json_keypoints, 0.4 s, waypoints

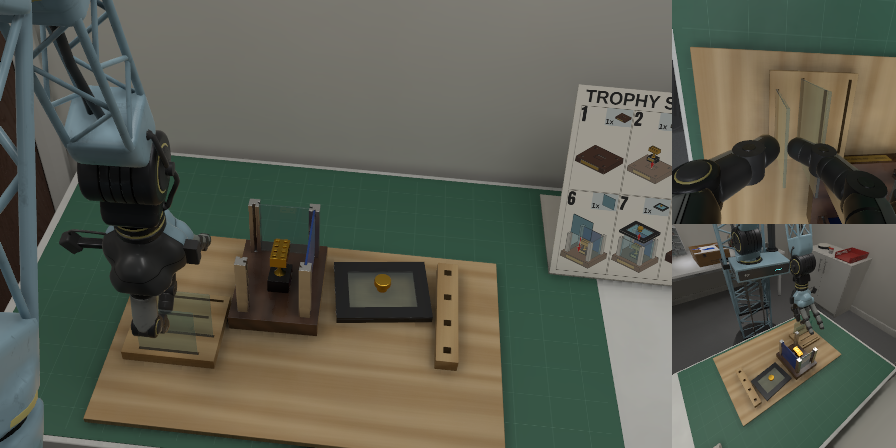R 538 110 117, 11 2 -99, 98 16 11, 6, tips 0 -16 175, 30 124 157, 0 13 178, -30 119 162. Camera -83 -277 963, 70 17 -70, 27 -96 3
{"arm": {"points": [524.8, 107.1, 236.6, 524.8, 107.6, 115.9, 550.3, 111.7, 118.7], "thumb": [0.0, -16.3, 175.5], "index": [30.3, 124.4, 156.8], "middle": [0.0, 13.0, 178.2], "ring": [-30.3, 118.8, 162.1]}}

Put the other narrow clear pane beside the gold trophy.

{"arm": {"points": [521.6, 106.4, 236.5, 524.7, 107.4, 116.1, 544.3, 110.6, 118.3], "thumb": [0.0, -9.0, 174.1], "index": [30.3, 123.0, 158.2], "middle": [0.0, 1.8, 174.5], "ring": [-30.3, 124.3, 156.5]}}
